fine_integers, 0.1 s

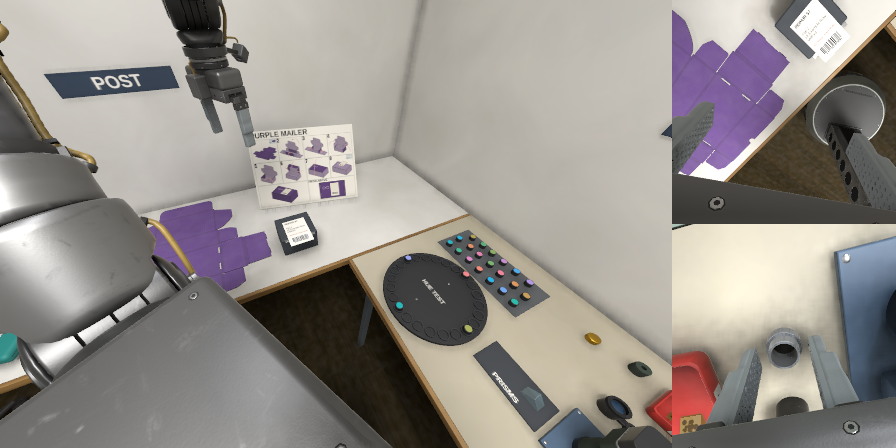R 437 -485 889, 0 0 -100, -87 48 1, 40. L 372 528 1269, 0 0 -100, 0 -100 0, 110. Base. Head 37 44. Camera 116 49 1467, 58 44 -69, 60 -80 0
43712,-48523,88868,15930,-27048,-70,3991,37210,52848,126914,31408,-12,-3,11000,0,0,0,6475,7647

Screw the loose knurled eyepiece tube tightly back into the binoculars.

43665,-48514,88491,15934,-27064,-43,3991,37166,52894,126877,31412,0,2,11000,0,0,0,6475,7652
